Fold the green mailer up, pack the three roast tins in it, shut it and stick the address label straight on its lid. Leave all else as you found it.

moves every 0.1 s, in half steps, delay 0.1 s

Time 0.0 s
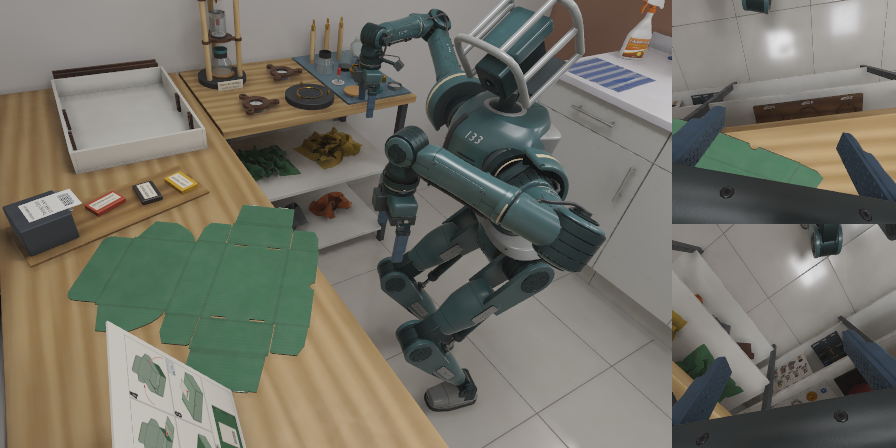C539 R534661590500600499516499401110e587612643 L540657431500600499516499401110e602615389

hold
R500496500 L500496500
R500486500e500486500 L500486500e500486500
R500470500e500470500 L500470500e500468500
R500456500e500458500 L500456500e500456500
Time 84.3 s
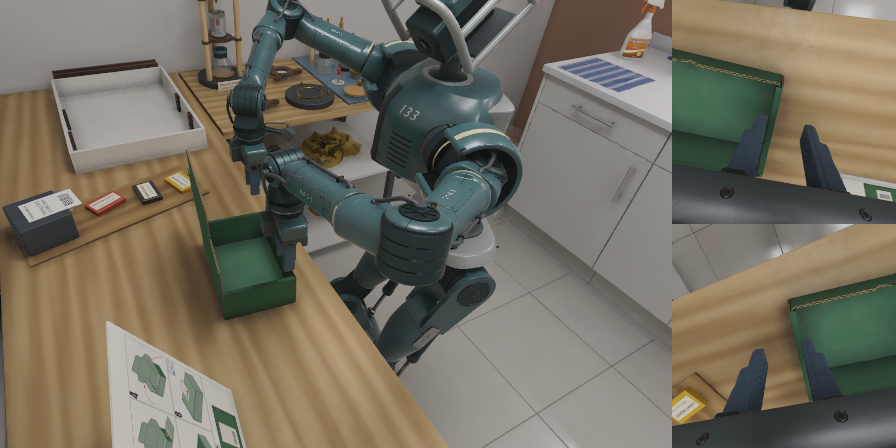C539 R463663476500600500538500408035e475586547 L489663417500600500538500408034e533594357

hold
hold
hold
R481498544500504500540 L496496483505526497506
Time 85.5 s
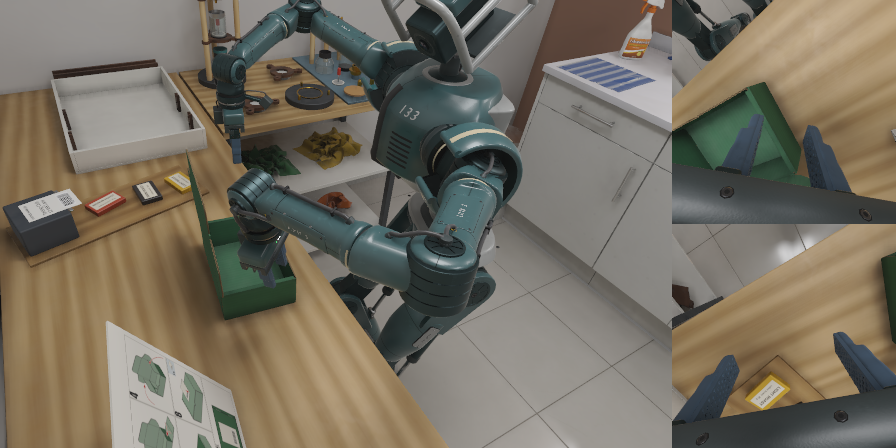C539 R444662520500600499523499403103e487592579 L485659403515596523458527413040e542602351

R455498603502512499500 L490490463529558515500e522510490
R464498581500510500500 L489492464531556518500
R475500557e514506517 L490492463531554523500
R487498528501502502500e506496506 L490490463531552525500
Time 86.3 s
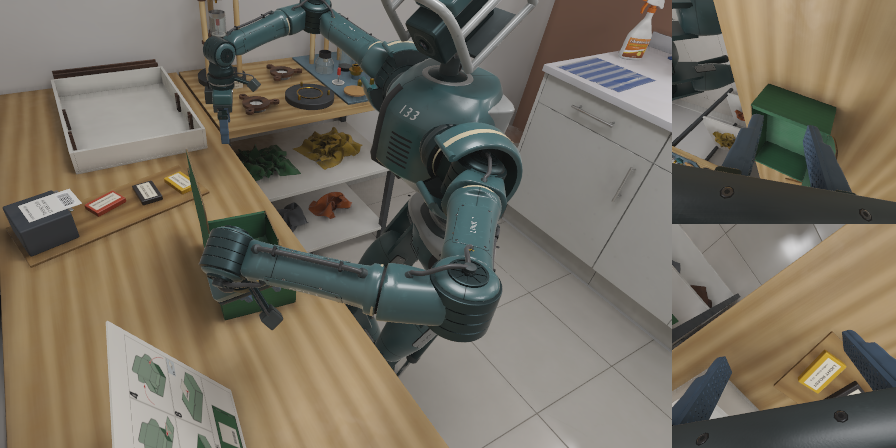C539 R436662538500600500516500401110e493594586 L481655389512585551406527478040e549607348

L491490468526542540500
L494494476519532533500
L496496483514520525500
L498498494506510513500
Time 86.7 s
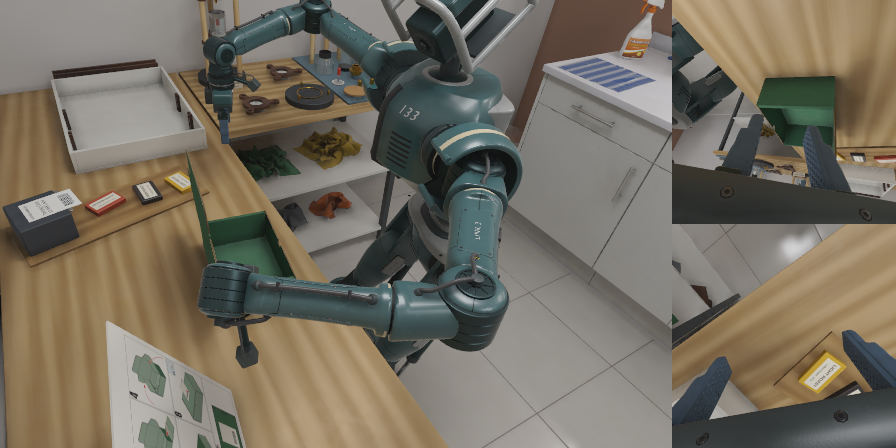C539 R436662538500600500516500401110e493594586 L479653383507577563400504506040e552610347

hold
hold
hold
L500500500
hold
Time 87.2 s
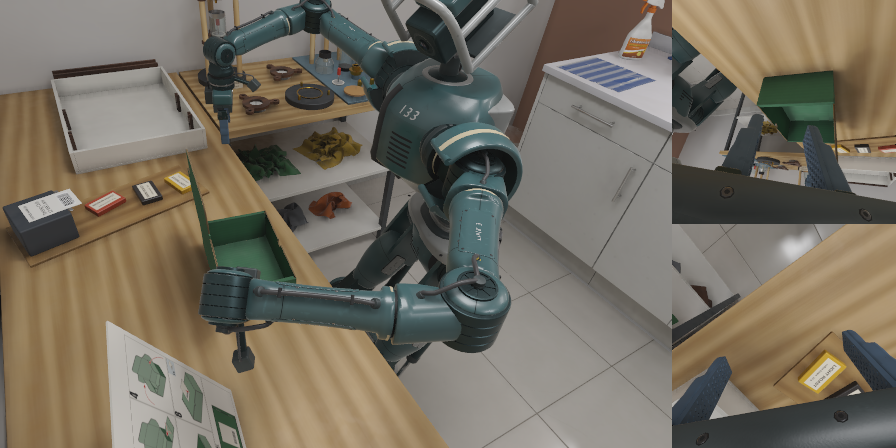C539 R436662538500600500516500401110e493594586 L479653383506577564400500509040e552611347

R500498500 L500498500
hold
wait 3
B500497506
B500491515
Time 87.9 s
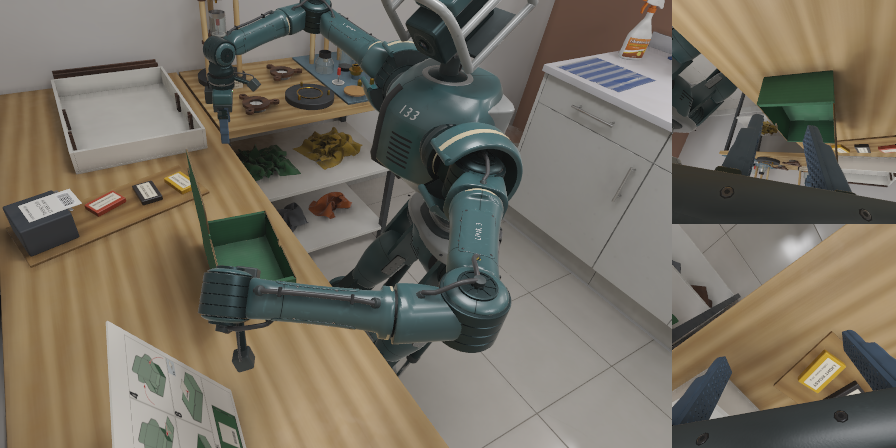C539 R436661538500600500516500401110e492594586 L479652383506577564400500509040e553611347

B501484526
B503478536
B504473546
B504469554
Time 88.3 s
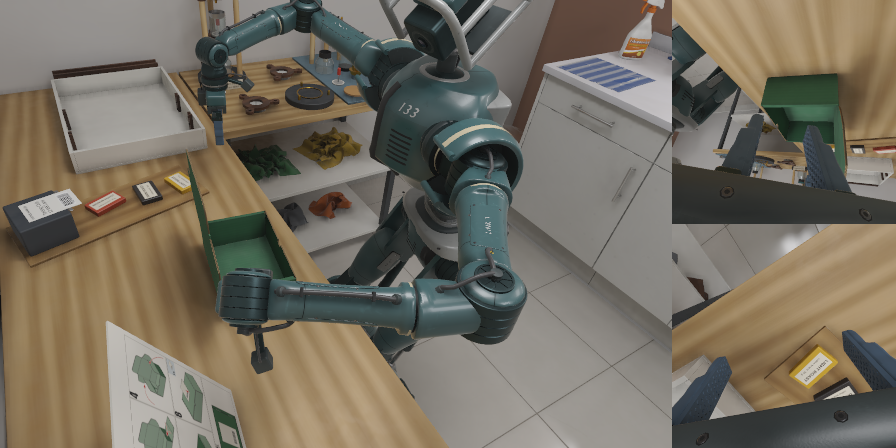C539 R430661533500600500524500403110e479594586 L486652382500577564400500500040e563611354

B504467559
B505464562
B506464563
B505464562
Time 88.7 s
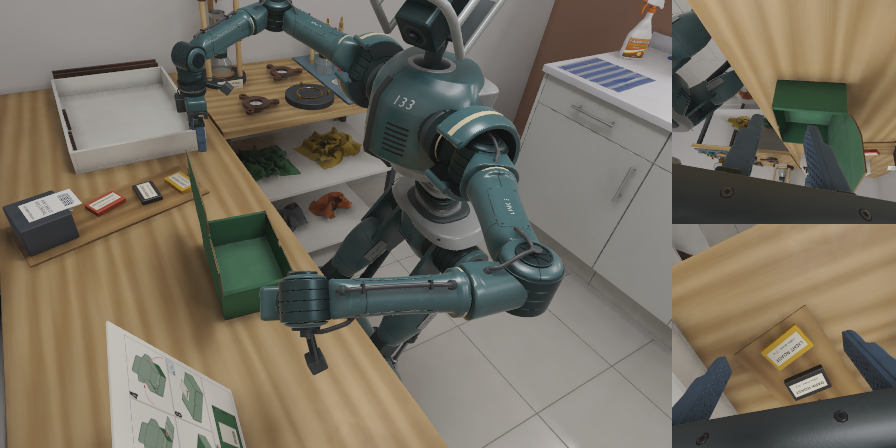C539 R419661523500600500538500408110e463594583 L497652382491577564401500486040e576611364

B505466558
B504469553
B504474546
B503479538
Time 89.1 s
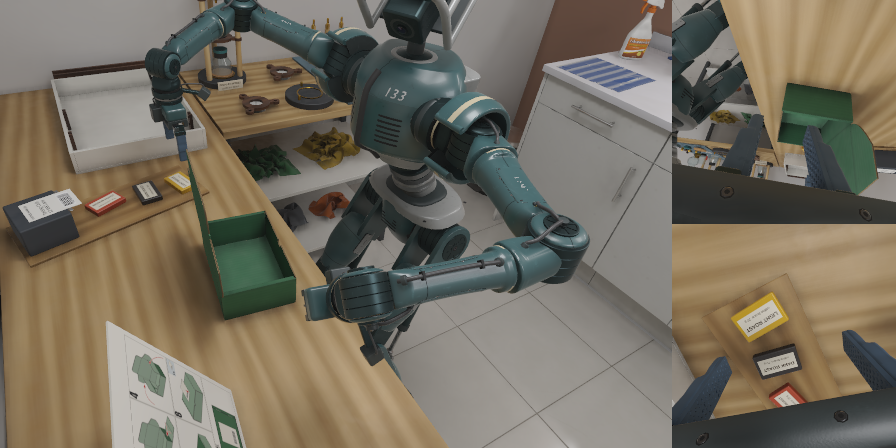C539 R408661510500600500553500415110e442594577 L509652384480577561405500469040e591611380

B502484528
B501490517
hold
hold
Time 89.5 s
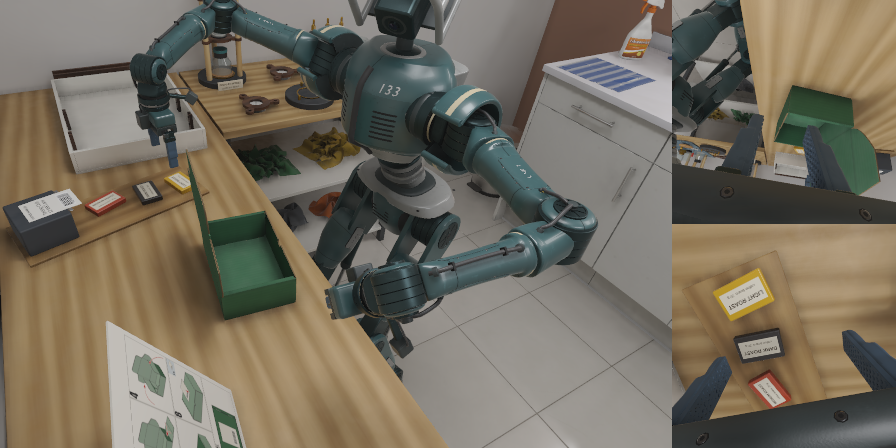C539 R404661503500600500561500421110e431594572 L516652386474577559408500460040e597611389

hold
hold
hold
R472512516
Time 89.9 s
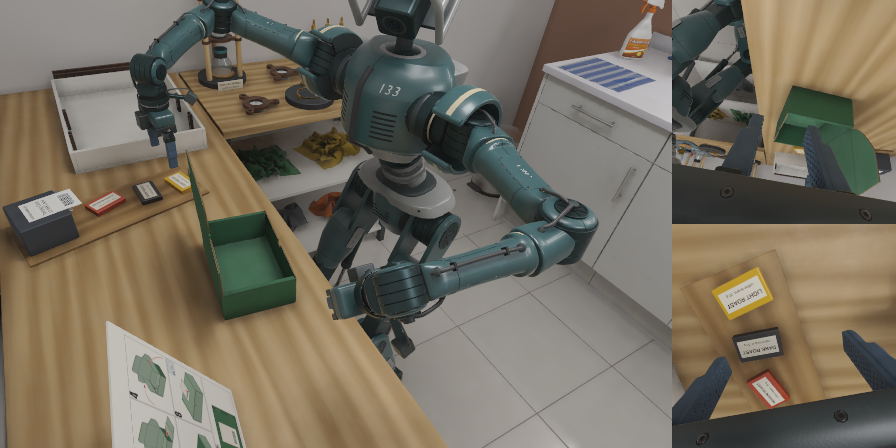C539 R404661503500600500561500421110e431594572 L516652386475577559408500461040e597611389

R446524530500502500500
R438542537
R452552529500502500500
R467548519500502500500
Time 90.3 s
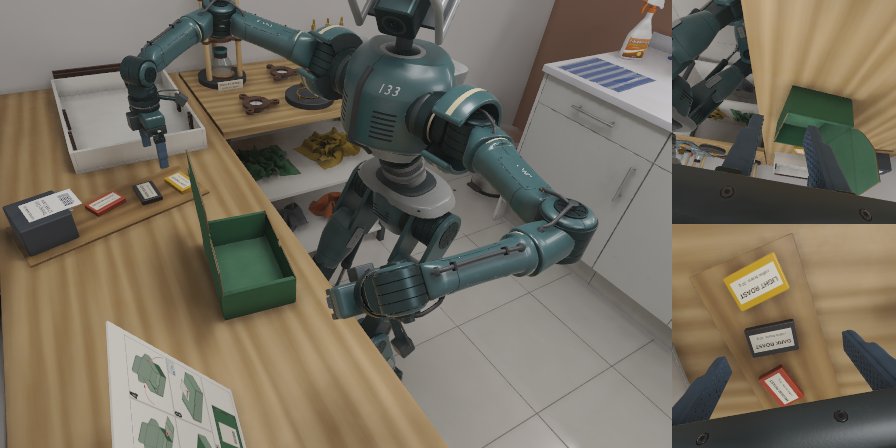C539 R394667508500600500560500420110e430598573 L516652386475577559408500461040e597611389

R480534510500502500500
R491518504
hold
hold
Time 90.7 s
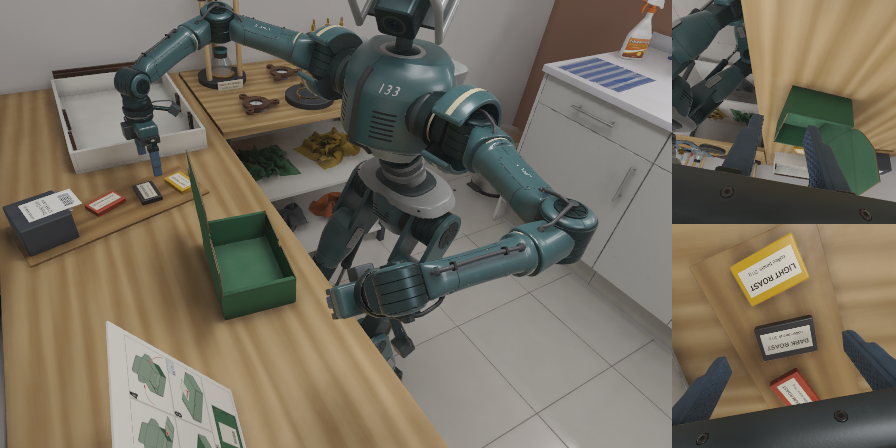C539 R391674511500600500559500419110e430600572 L516652386475577559408500461040e597611389

hold
hold
R483512489
R469528477e489506457
R475556480e488514455
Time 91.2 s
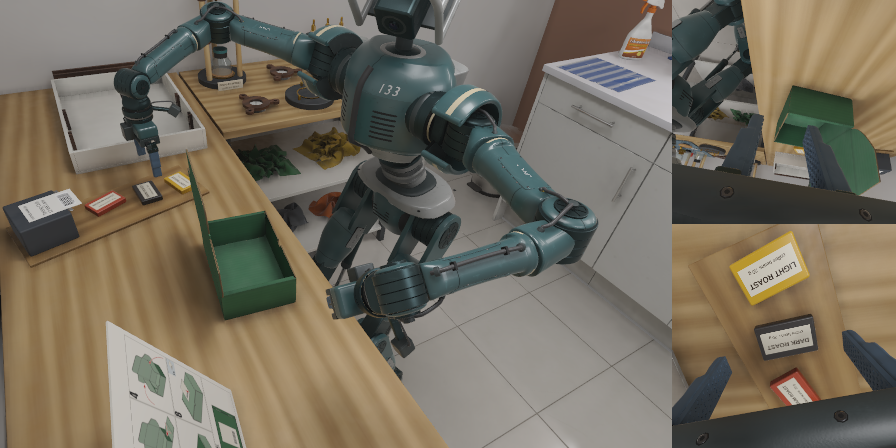C539 R389675509500600500559500419110e429601568 L516652386475577559408500461040e597611389

R490576492e490526470
R498580501e493546490
R501570502
R501550502
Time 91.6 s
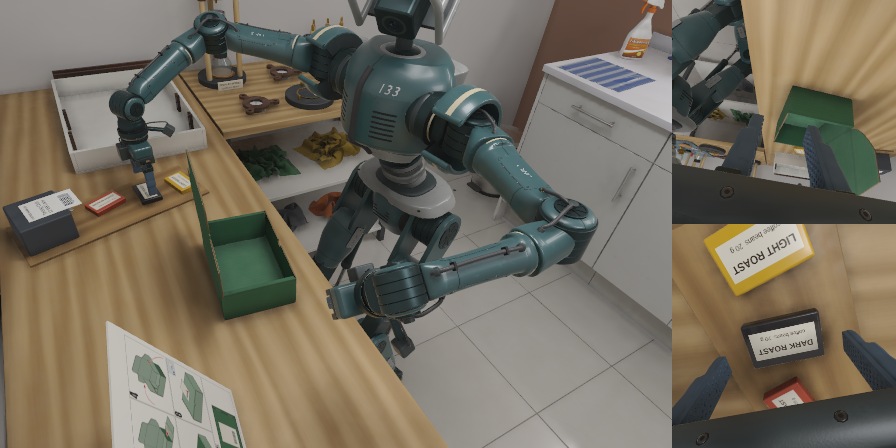C539 R386688507500600500559500419110e427606564 L516652386475577559408500461040e597611389

R499528498
R499512498
hold
hold
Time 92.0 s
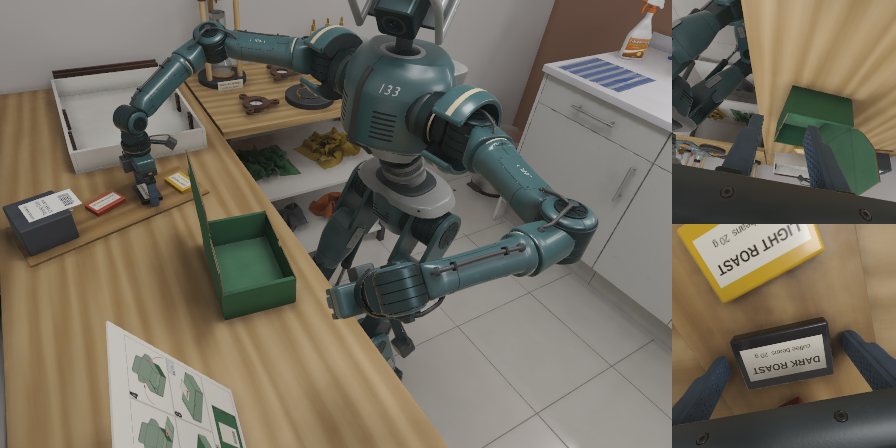C539 R386696507500600500559500419110e427610563 L516652386475577559408500461040e597611389

hold
R500500500500500500471
hold
hold
hold
